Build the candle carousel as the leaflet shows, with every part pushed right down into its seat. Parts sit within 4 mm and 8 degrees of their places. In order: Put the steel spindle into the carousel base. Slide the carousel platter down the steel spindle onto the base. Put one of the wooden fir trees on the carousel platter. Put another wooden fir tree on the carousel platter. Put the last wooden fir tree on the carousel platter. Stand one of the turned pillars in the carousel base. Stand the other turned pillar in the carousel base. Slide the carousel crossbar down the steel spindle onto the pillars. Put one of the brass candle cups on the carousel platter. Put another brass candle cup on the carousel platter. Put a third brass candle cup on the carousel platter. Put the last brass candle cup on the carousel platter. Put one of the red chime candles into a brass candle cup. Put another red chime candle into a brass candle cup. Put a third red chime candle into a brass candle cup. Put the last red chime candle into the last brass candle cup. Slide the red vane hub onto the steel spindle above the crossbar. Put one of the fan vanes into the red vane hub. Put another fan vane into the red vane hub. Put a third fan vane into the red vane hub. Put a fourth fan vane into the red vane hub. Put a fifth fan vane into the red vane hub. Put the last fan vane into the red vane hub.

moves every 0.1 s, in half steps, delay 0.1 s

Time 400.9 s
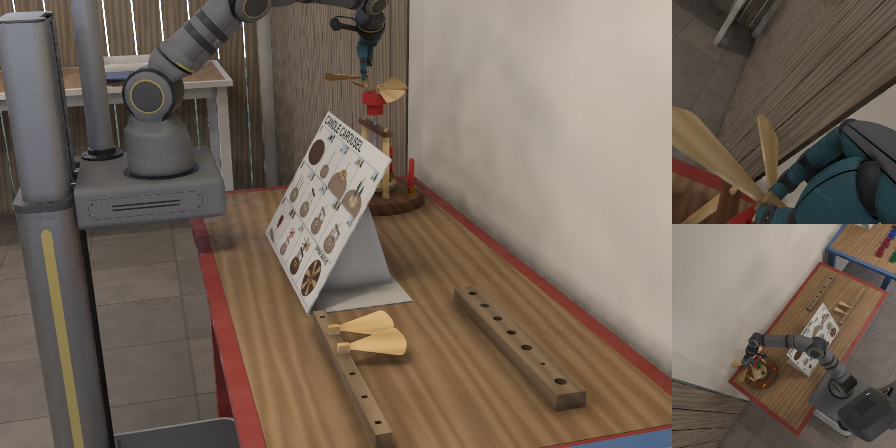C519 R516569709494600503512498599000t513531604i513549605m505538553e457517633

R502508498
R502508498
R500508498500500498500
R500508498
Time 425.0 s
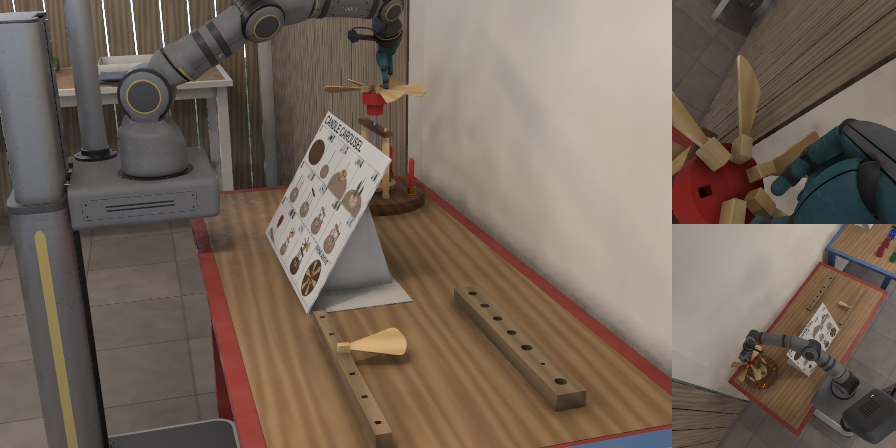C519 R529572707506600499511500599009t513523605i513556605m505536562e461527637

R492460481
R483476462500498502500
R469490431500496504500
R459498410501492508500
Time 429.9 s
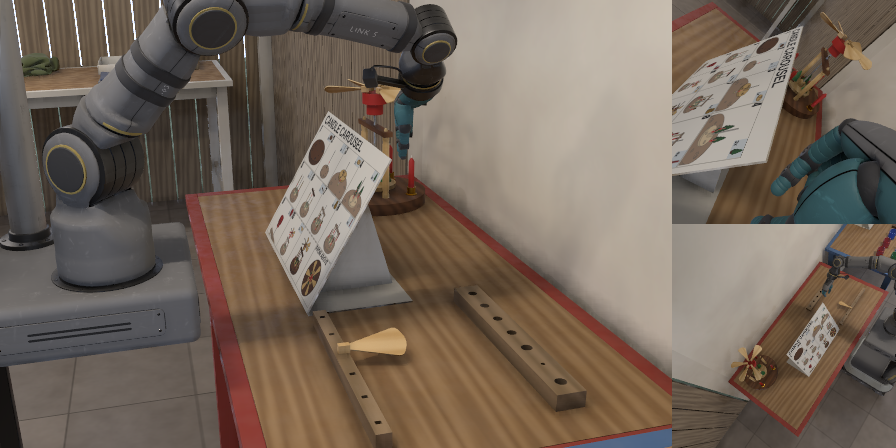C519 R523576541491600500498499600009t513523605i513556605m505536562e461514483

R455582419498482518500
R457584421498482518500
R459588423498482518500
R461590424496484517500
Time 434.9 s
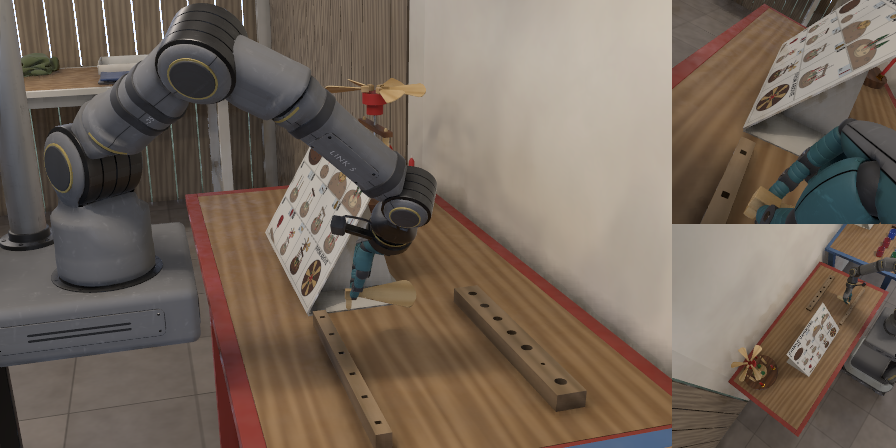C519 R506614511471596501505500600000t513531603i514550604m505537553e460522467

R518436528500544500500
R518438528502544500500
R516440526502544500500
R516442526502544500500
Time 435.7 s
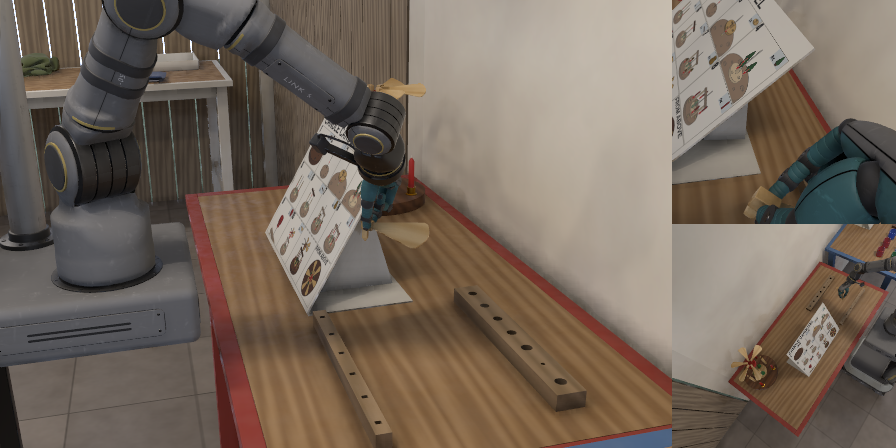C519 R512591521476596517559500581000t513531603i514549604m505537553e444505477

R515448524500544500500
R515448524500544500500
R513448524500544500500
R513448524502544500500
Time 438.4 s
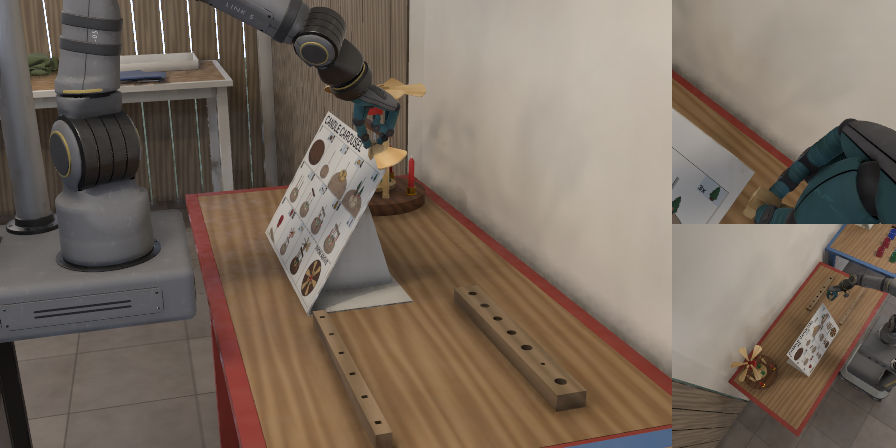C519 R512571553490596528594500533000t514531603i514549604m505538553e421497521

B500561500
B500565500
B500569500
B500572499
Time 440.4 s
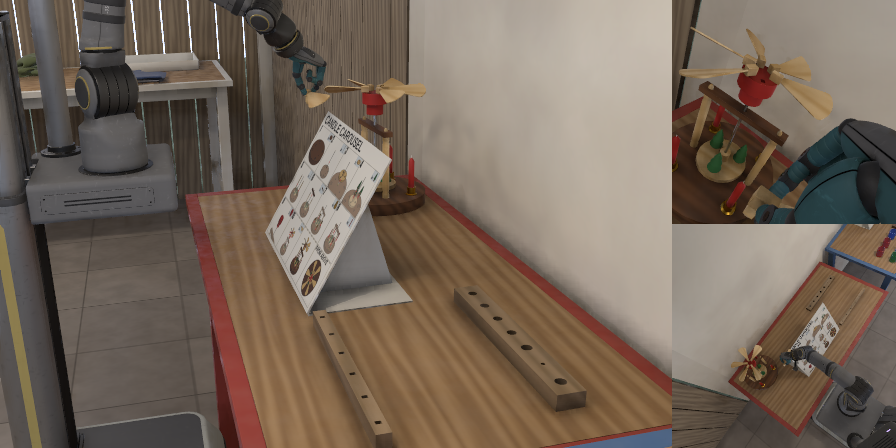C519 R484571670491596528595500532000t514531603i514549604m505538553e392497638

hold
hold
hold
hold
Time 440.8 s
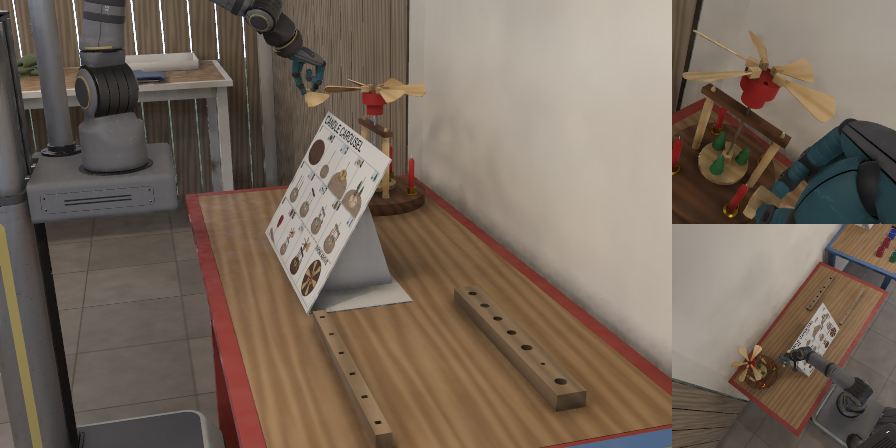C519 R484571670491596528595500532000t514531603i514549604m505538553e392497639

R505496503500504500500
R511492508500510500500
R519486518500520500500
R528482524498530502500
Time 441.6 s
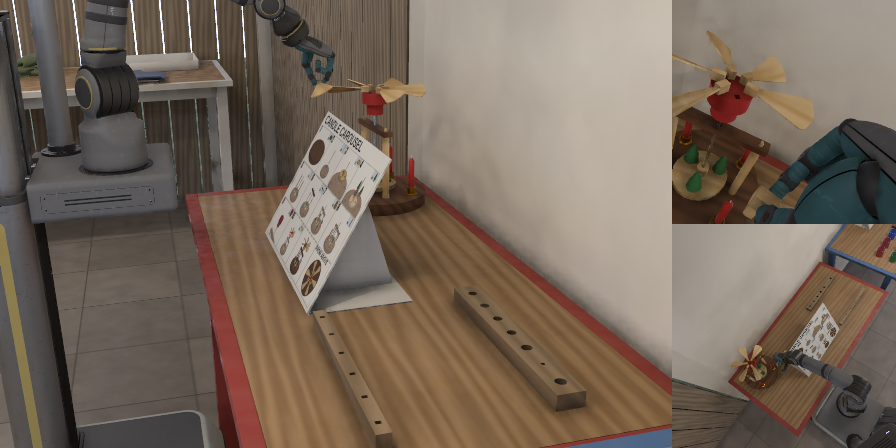C519 R491566679497596528600502503000t514531603i514549604m505538553e396498636

R549486548498544500500
R551490549496544501500
R556494551496544499500
R560498554494544499500
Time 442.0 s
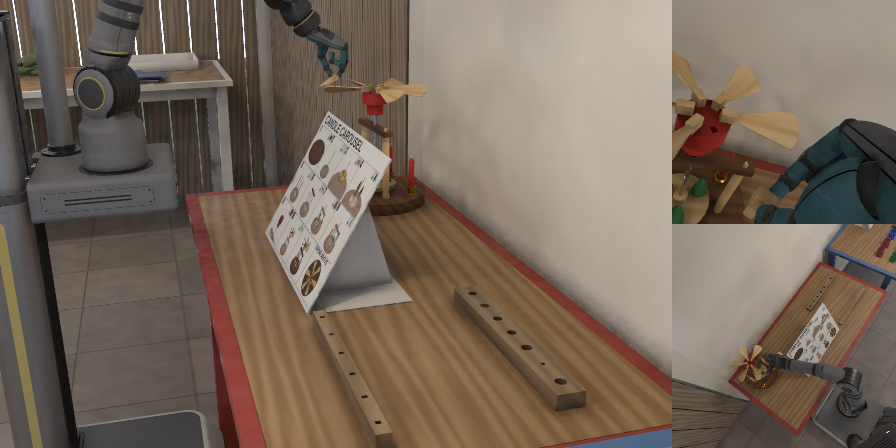C519 R501563688504596527597503477000t514531603i514549604m505538553e409502637

R562504554496544499500
R562512554496544501500
R561520548496540501500
R557526542496534499500t499505499
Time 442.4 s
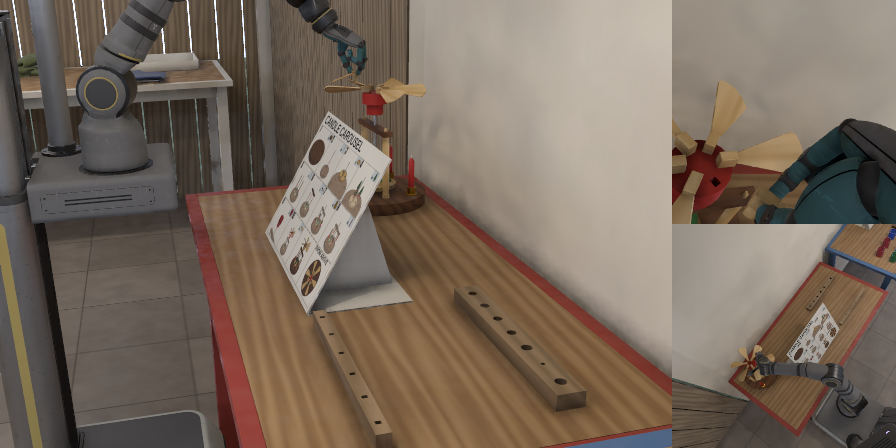C519 R512565698510597522587502451000t514531603i514549604m505538553e424511647

R540524529498524498500
R523518517498514498500
hold
R502504500500502498500
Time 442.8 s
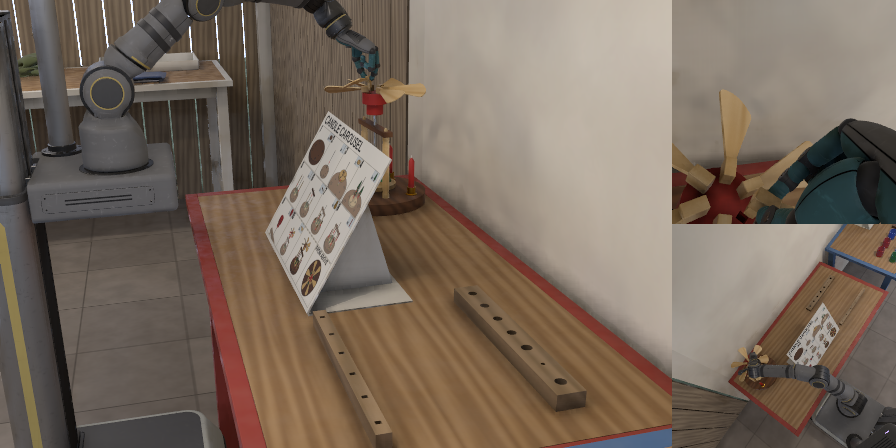C519 R518569703513597519581501442000t512531604i514549604m505538553e430519654

hold
hold
R502498498
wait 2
Rt502506498
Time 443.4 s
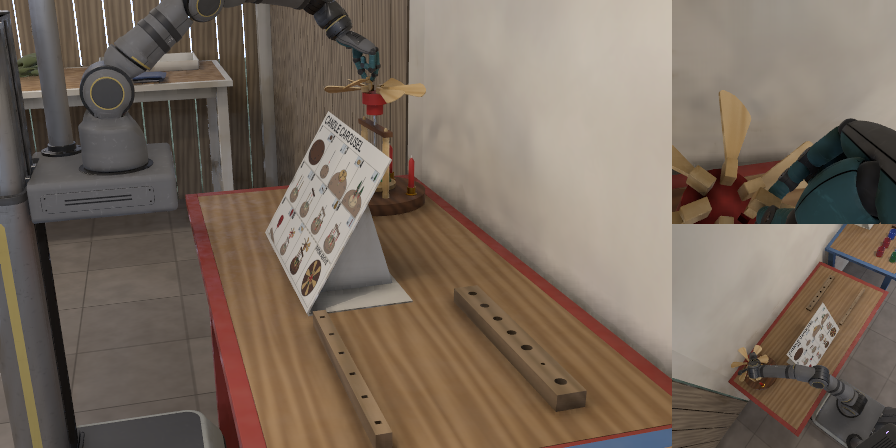C519 R518569703514597519581500442000t512531604i514549604m505538553e430519654

R500500498502504502500
R500502498505506505500
R500504498505508507500
R501504496505510507500
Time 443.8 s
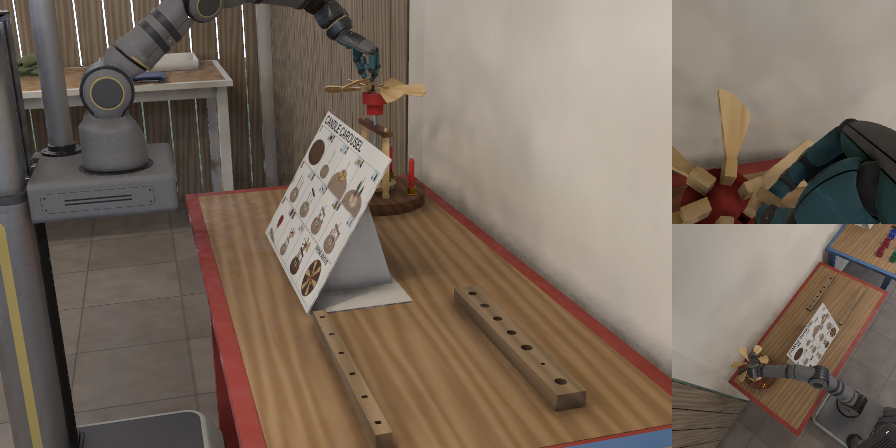C519 R518569703512597521580503440000t513531604i514549604m505538553e431520655

R500504498505510507500
R501504496505508505500
R500506498
R500506498502502502500
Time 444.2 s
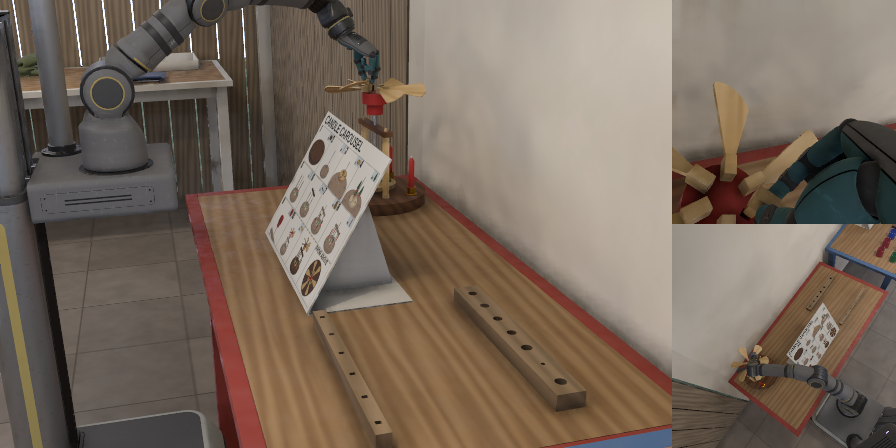C519 R518570702509597523576508436000t513531604i514549604m505538553e432521655

R500506498
R500506498
R502508498
R500510498
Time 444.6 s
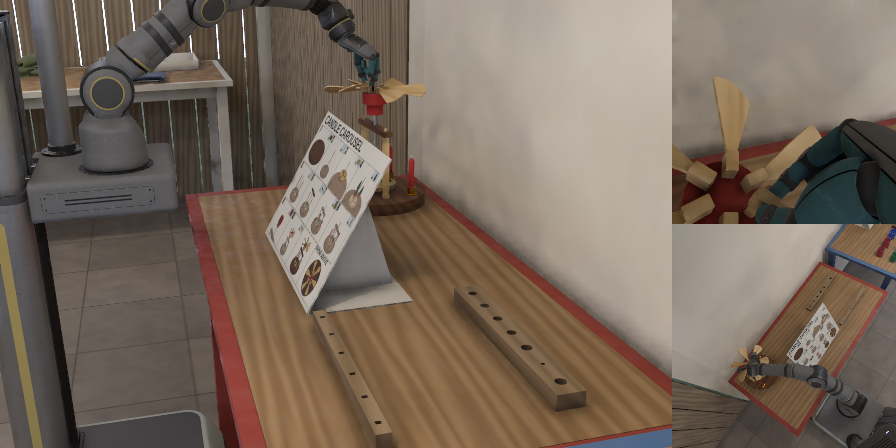C519 R518571702509597523576509435000t513531604i514549604m505538553e432521655

R500512498
R500512498
R500512498
R500512498
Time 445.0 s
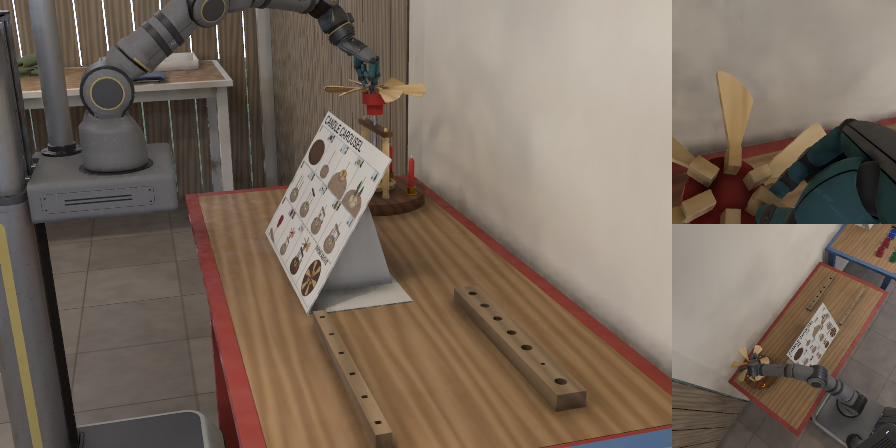C519 R518573702509597523576509435000t513531604i514549604m505538553e432522655

R500510498
R500506498
hold
R500502500
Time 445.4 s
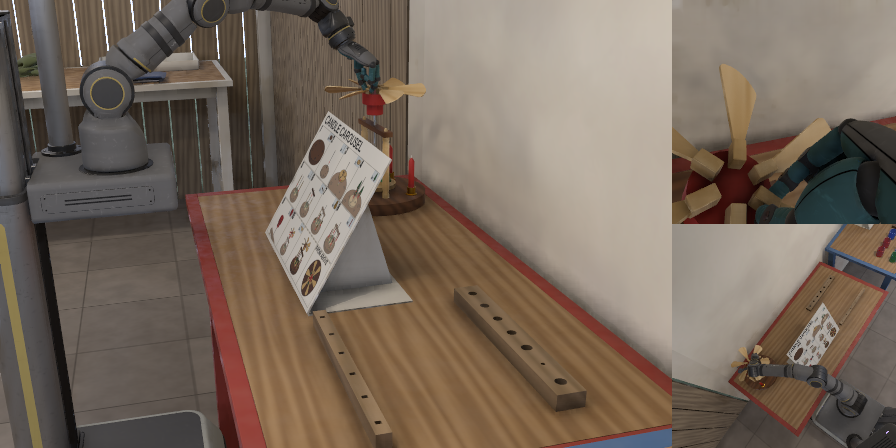C519 R518575702509597523576509435000t513531604i514549604m505538553e433522655

hold
hold
hold
R500502498500504500500
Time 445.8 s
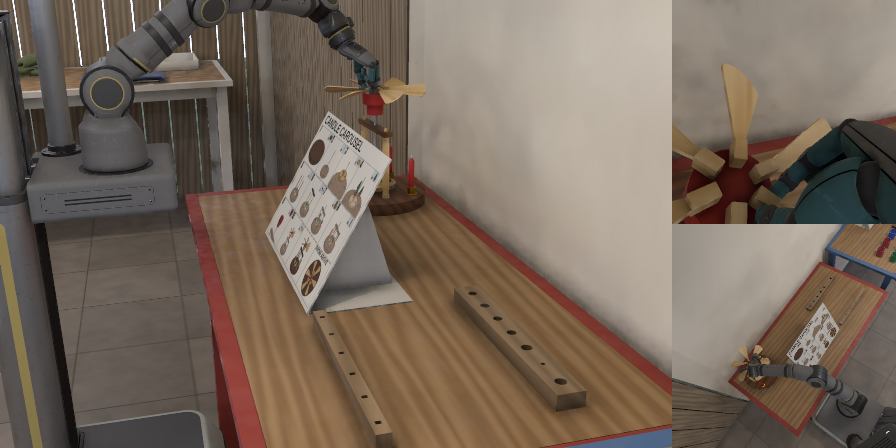C519 R518575702509597523576508435000t513531604i514549604m505538553e433522655

R500502500500508500500
R498500500500512500500
R498500502500512500500e507510505
hold
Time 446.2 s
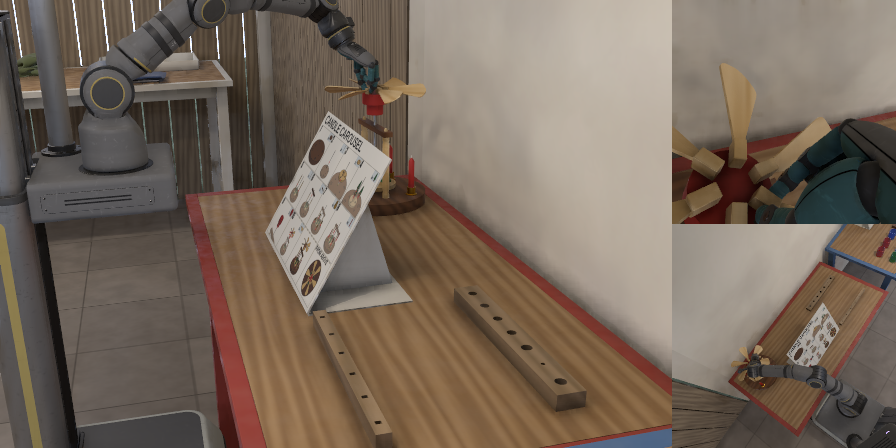C519 R517575702510597523572508431000t513531604i514549604m505538553e433523656

R500502500500504500500
hold
hold
hold
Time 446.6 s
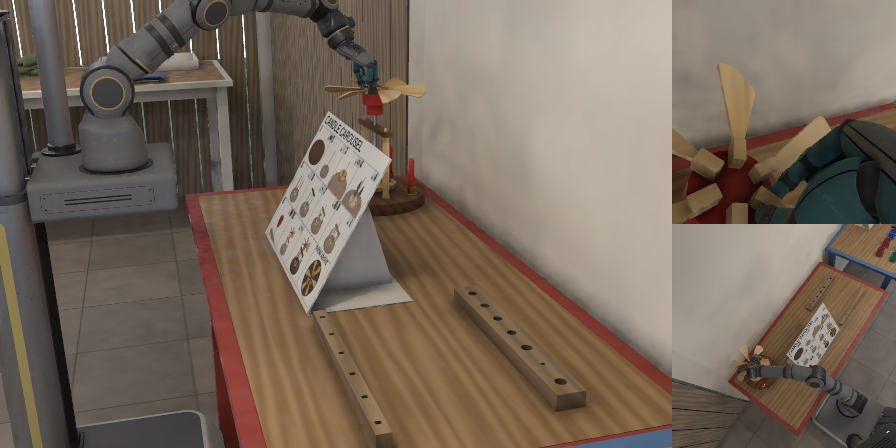C519 R517576703511597522570508430000t513531604i514549604m505538553e433523656

R502500498t500505499i500496499
Rt500502500i500499500
Rt500499500i500501500
Rt500499500i500501500
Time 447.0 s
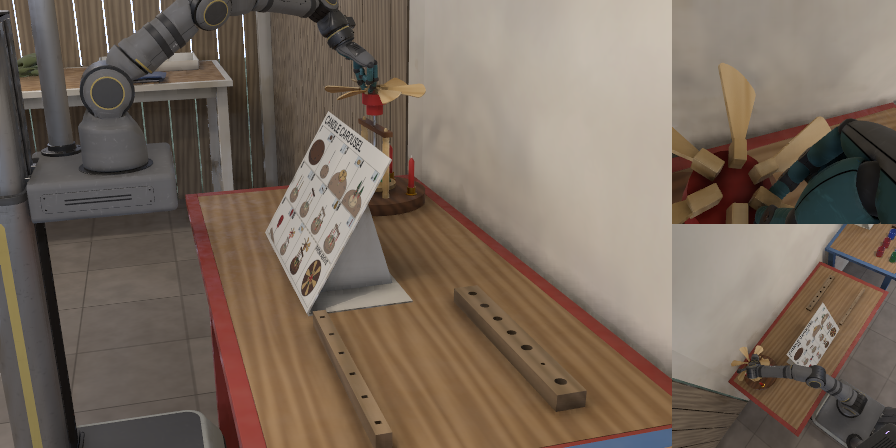C519 R517576703511597522570508430001t513530604i513550604m505538553e433523656

Rt500498500i500502500
hold
hold
Rt500497500i500501500m500499502
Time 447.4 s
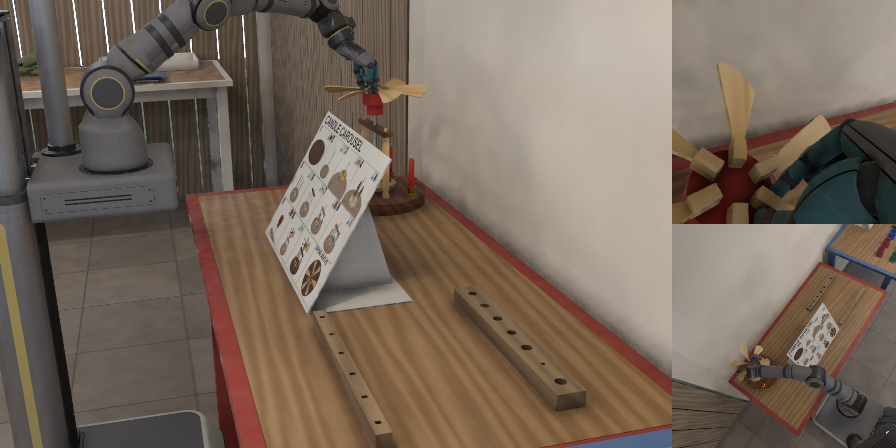C519 R517576703511597522570508430004t513528604i513552604m506538553e433523656

Rt500496500i500502500m500500504
Ri499502501m500499507
Rt500497500i499502501
Rm500501503
Ri500501500m500500502
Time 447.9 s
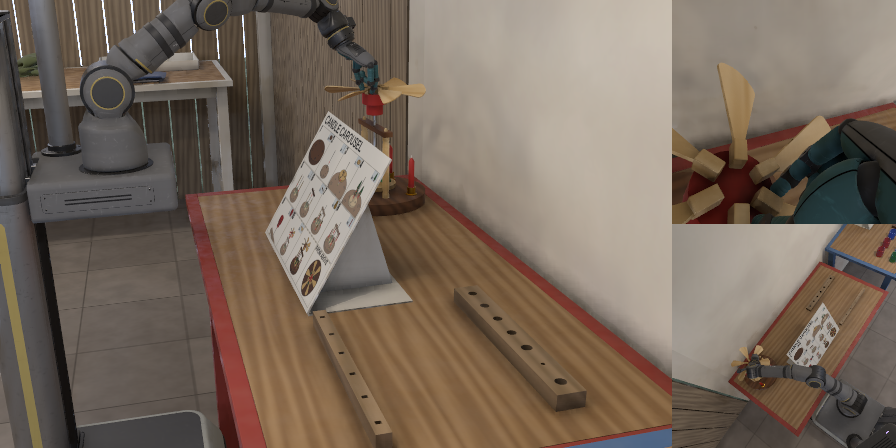C519 R517576703511597522570508430009t513524604i513554605m506537559e433523656

Rm500500502
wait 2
R500488498m500500501
R500474498t500496500i500504500
R500456498t500491500i500509500
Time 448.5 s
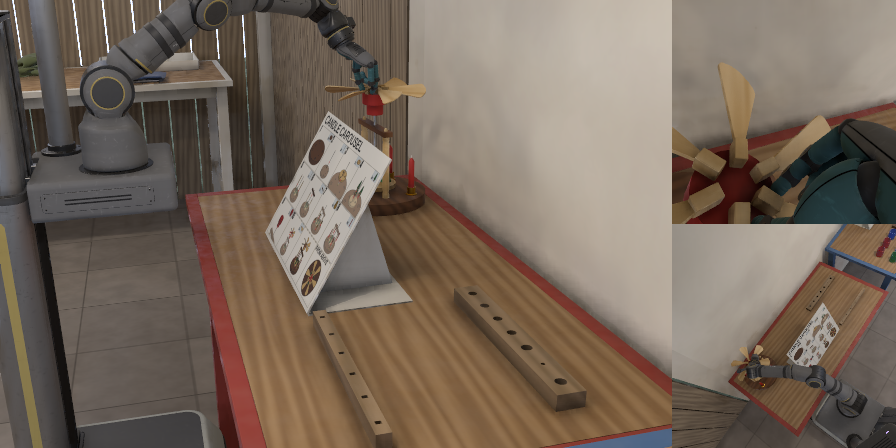C519 R517575702511597522570508430010t513524604i513555605m506537561e433523656

R496444499t500488500i500512500
R483438496
R467436493
R446430487m500500501
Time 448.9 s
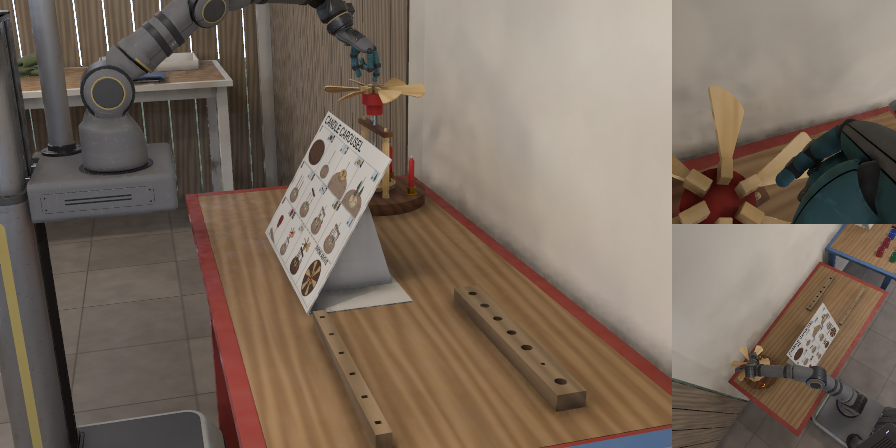C519 R516566702511597523571508430025t513513604i513566605m506537562e432521656

R427424484
R410430478
R401446474
R401474470
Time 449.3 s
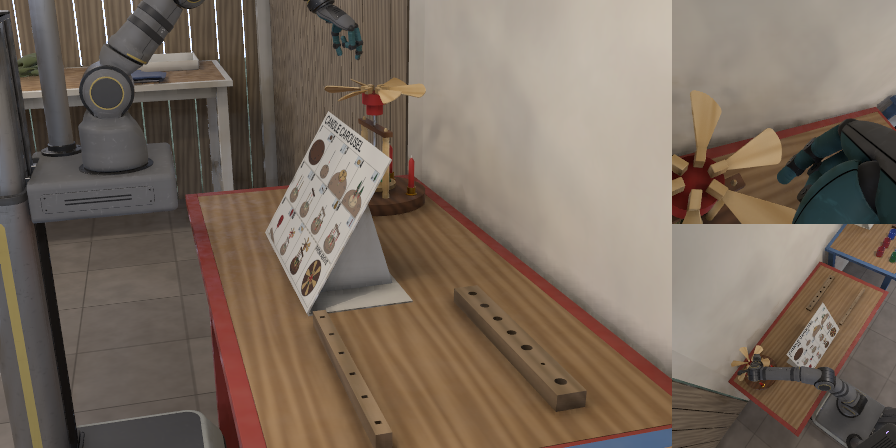C519 R504553700512597523571508430028t513511604i513568605m506537563e422510651

R411498472
R435516481
R462522487
R485516494
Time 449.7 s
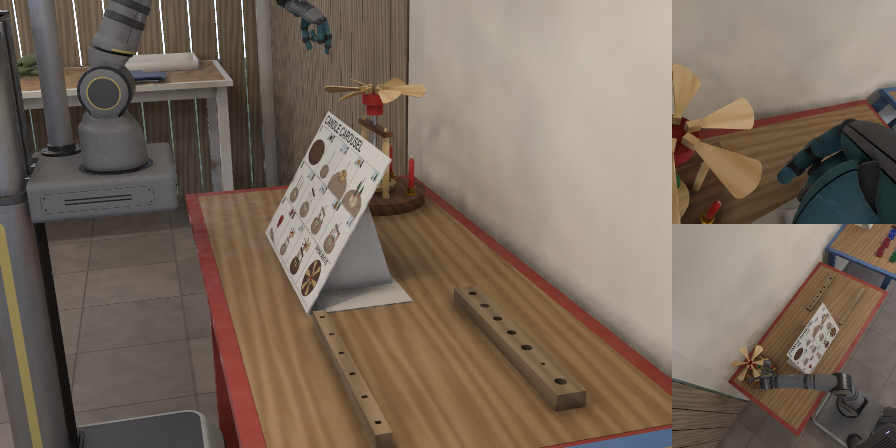C519 R487552695512597523571508430028t513511604i513568605m506537563e405501645

hold
hold
hold
hold
hold
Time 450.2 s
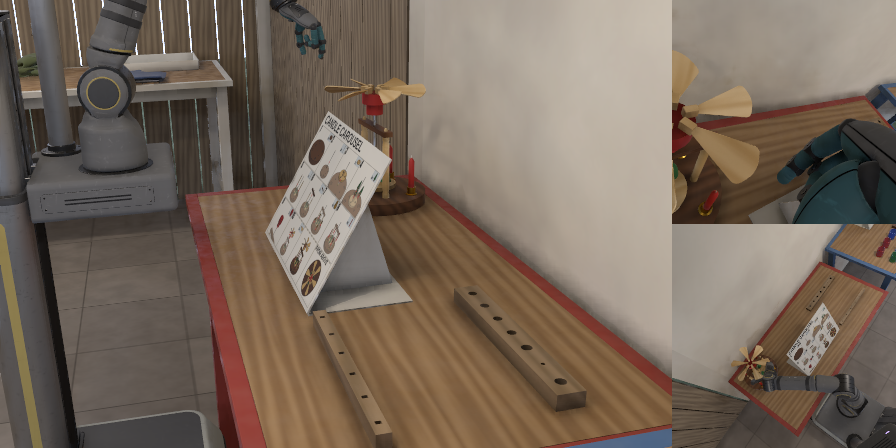C519 R486553695511597522570508430028t513511604i513568605m506537563e405501645

hold
R500498500
hold
hold
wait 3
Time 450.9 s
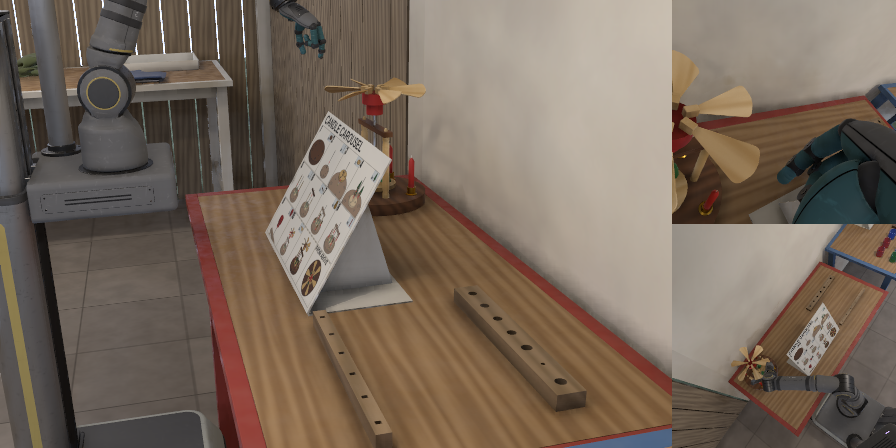C519 R485553695511597522571508430028t513511604i513568605m506537563e405501645

hold
hold
hold
hold
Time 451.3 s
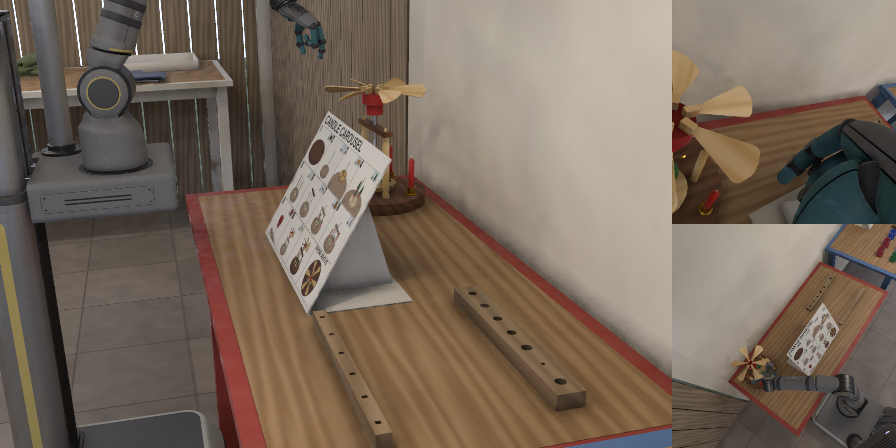C519 R485553695511597522570508430028t513511604i513568605m506537563e405501645

done
